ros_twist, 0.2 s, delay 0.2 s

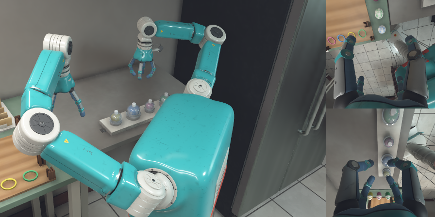R 331 -410 199, 3 5 -100, -21 98 5, 45, tips 0 -29 123, 29 0 123, 0 29 123, -29 0 123. L 412 76 301, 0 0 -100, 0 -100 0, 126, tips 0 73 123, 73 0 123, 0 -73 123, -73 0 123. Base. Camera -163 941 1023, 22 -79 -57, -94 -33 10

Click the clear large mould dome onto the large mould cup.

right_twist: {linear: {x: 0.000, y: 0.000, z: 0.000}, angular: {x: 0.00, y: 0.00, z: 0.00}}
right_gripper: {position: 0.045}
right_thumb: {thumb_x: 0.000, thumb_y: 0.000, thumb_z: 0.000}
right_index: {index_x: 0.000, index_y: 0.000, index_z: 0.000}
right_middle: {middle_x: 0.000, middle_y: 0.000, middle_z: 0.000}
right_ring: {ring_x: 0.000, ring_y: 0.000, ring_z: 0.000}
left_twist: {linear: {x: 0.000, y: 0.000, z: 0.000}, angular: {x: 0.00, y: 0.00, z: 0.00}}
left_gripper: {position: 0.126}
left_thumb: {thumb_x: 0.000, thumb_y: 0.000, thumb_z: 0.000}
left_index: {index_x: 0.000, index_y: 0.000, index_z: 0.000}
left_middle: {middle_x: 0.000, middle_y: 0.000, middle_z: 0.000}
left_ring: {ring_x: 0.000, ring_y: 0.000, ring_z: 0.000}
cmd_vel: {linear: {x: 0.000, y: 0.000}, angular: {z: 0.00}}
